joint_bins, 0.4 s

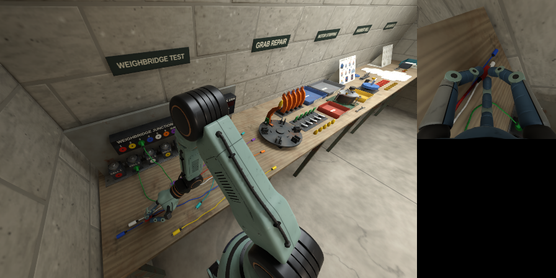R joints -10 40 130 -82 -55 65, 343 273 916, 1 84 -55, 86 26 43, 11, tips 0 -15 147, 10 6 146, -12 9 147. Torso joints 310. Base. Camera 39 167 1567, 62 -38 -69, -52 -85 0

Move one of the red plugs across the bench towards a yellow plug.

124 146 133 142 131 101 16 128 128 128 128 128 128 128 128 128 128 128 128 128
